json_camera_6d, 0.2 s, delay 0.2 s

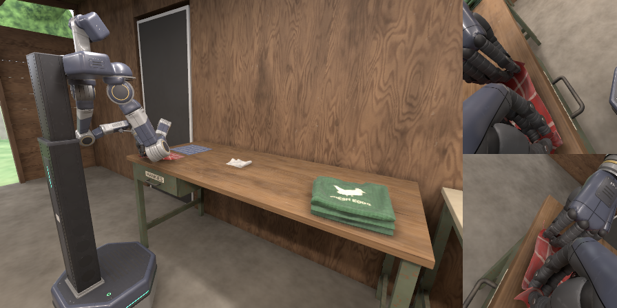R -506 8 1417, -2 96 27, -79 -18 59, 0, tips 16 43 122, 21 56 125, 4 55 125, -12 52 122, -27 54 109. L -615 7 1502, -2 97 26, -79 -17 59, 0, tips 16 -42 123, 21 -57 125, 4 -57 124, -12 -53 121, -27 -55 109. Base. Camera 1243, 2 -96 -26
{"right": {"position": [-0.506, 0.008, 1.417], "rotation": [-0.617, 0.195, -0.763, -0.787, -0.181, 0.590], "gripper": 0.000, "thumb": [0.016, 0.043, 0.122], "index": [0.021, 0.056, 0.125], "middle": [0.004, 0.055, 0.125], "ring": [-0.012, 0.052, 0.122], "little": [-0.027, 0.054, 0.109]}, "left": {"position": [-0.615, 0.007, 1.502], "rotation": [-0.614, 0.194, -0.765, -0.789, -0.173, 0.589], "gripper": 0.000, "thumb": [0.016, -0.042, 0.123], "index": [0.021, -0.057, 0.125], "middle": [0.004, -0.057, 0.124], "ring": [-0.012, -0.053, 0.121], "little": [-0.027, -0.055, 0.109]}, "base": [0.000, 0.000, 0.000]}

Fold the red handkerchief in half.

{"right": {"position": [-0.505, 0.002, 1.413], "rotation": [-0.616, 0.195, -0.763, -0.787, -0.180, 0.590], "gripper": 0.000, "thumb": [0.017, 0.048, 0.120], "index": [0.020, 0.052, 0.124], "middle": [0.004, 0.054, 0.124], "ring": [-0.012, 0.052, 0.122], "little": [-0.027, 0.054, 0.109]}, "left": {"position": [-0.614, -0.019, 1.495], "rotation": [-0.614, 0.194, -0.765, -0.789, -0.172, 0.590], "gripper": 0.000, "thumb": [0.016, -0.048, 0.121], "index": [0.021, -0.053, 0.124], "middle": [0.004, -0.056, 0.124], "ring": [-0.012, -0.053, 0.121], "little": [-0.027, -0.055, 0.109]}, "base": [0.000, 0.000, 0.000]}
